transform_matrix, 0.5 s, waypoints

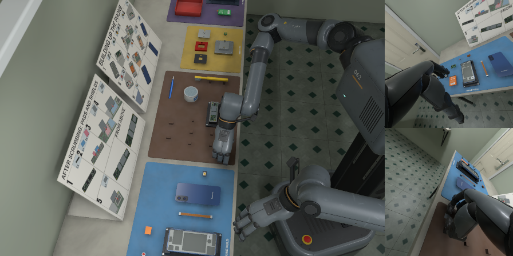R 520 -113 822, 0 -2 -100, 55 84 -2, 0, tips 17 34 107, 25 56 109, 6 44 73, -13 41 65. L 561 240 1066, 0 0 -100, -100 0 0, 96, tips 17 13 122, 29 -106 123, 6 -107 125, -18 -107 121. Camera 841 580 2074, -16 -56 -82, -96 28 -1
right matrix: -0.838 0.546 0.002 0.520 0.546 0.837 -0.020 -0.113 -0.012 -0.016 -1.000 0.822; gripper: 0.000; thumb: 0.017 0.034 0.107; index: 0.025 0.056 0.109; middle: 0.006 0.044 0.073; ring: -0.013 0.041 0.065
left matrix: 0.000 -1.000 0.000 0.561 -1.000 0.000 0.000 0.240 0.000 0.000 -1.000 1.066; gripper: 0.096; thumb: 0.017 0.013 0.122; index: 0.029 -0.106 0.123; middle: 0.006 -0.107 0.125; ring: -0.018 -0.107 0.121

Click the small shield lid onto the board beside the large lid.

right matrix: -0.839 0.545 0.001 0.519 0.544 0.839 -0.021 -0.114 -0.012 -0.017 -1.000 0.831; thumb: 0.018 0.038 0.105; index: 0.025 0.051 0.107; middle: 0.006 0.044 0.069; ring: -0.013 0.041 0.061
left matrix: 0.000 -1.000 0.000 0.561 -1.000 0.000 0.000 0.239 0.000 0.000 -1.000 1.066
